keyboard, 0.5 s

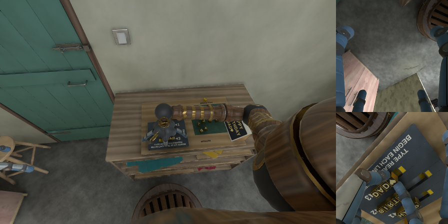R -18 797 357, 0 100 0, -11 0 99, 19, tips 0 -19 180, 129 0 170, 0 19 180, -129 0 170. L -623 547 92, 0 100 0, 96 0 28, 195, tips 0 110 179, 110 0 179, 0 -110 179, -110 0 179. Base. Head -16 55. Camera 847, 0 82 57, 100 0 0

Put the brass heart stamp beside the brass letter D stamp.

R> d8 r18 w1 q1 z9 thumb 0 -6 0 index 4 0 -2 middle 0 7 0 ring -4 0 -2
